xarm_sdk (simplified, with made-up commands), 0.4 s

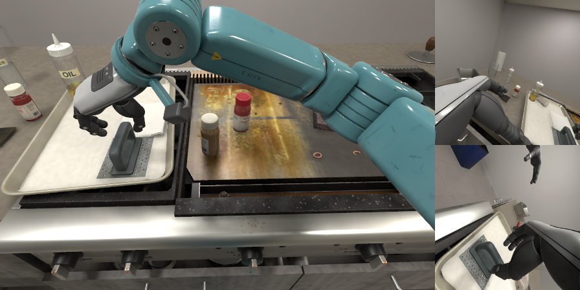R 539 70 126, 37 1 -93, 11 99 6, 44, tips 15 18 124, 21 76 125, 4 76 125. L 423 390 234, 46 -72 -52, -85 -53 -2, 96, tips 15 12 123, 21 -106 124, 4 -106 125. Camera 203 -21 378, 69 -18 -70, -25 -97 0
right.set_servo_cartesian([538.8, 69.5, 125.8, 176.4, 21.6, 172.4])
right.set_gripper_position(386)
right.move_thumb(15.4, 17.6, 124.4)
right.move_index(21.2, 76.1, 125.2)
right.move_middle(4.1, 76.3, 125.2)
left.set_servo_cartesian([423.5, 390.0, 234.4, -178.2, -58.7, -59.4])
left.set_gripper_position(850)
left.move_thumb(15.1, 11.9, 123.1)
left.move_index(21.2, -105.6, 124.3)
left.move_middle(4.1, -106.1, 125.3)

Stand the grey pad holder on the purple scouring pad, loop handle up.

right.set_servo_cartesian([552.8, 79.6, 107.4, 176.9, 21.9, 167.5])
right.set_gripper_position(384)
right.move_thumb(15.3, 17.2, 124.0)
right.move_index(21.1, 75.5, 125.1)
right.move_middle(4.3, 76.1, 125.5)
left.set_servo_cartesian([423.6, 390.0, 234.3, -178.2, -58.8, -59.3])
